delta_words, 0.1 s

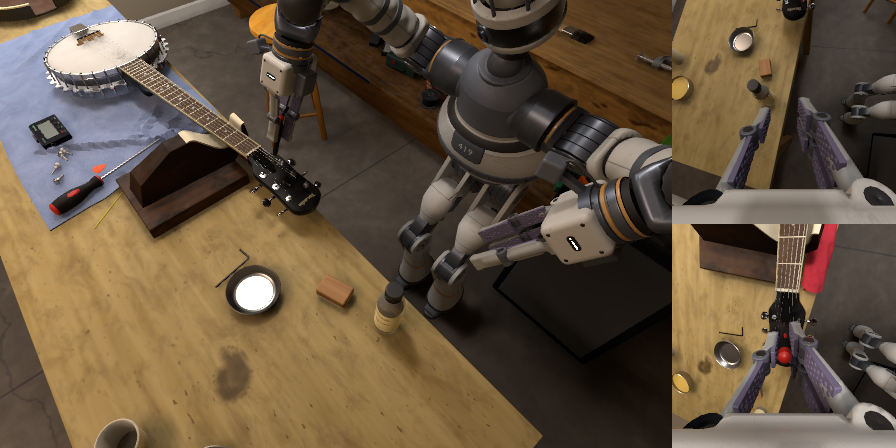R -109 493 568, -26 96 -10, 58 24 78, 13. L 207 447 279, -51 83 22, 61 17 77, 35. Camera 670, 0 81 58, 100 0 0

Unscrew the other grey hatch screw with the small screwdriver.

R left 1 near 2 tipaway 0 close 13 L right 0
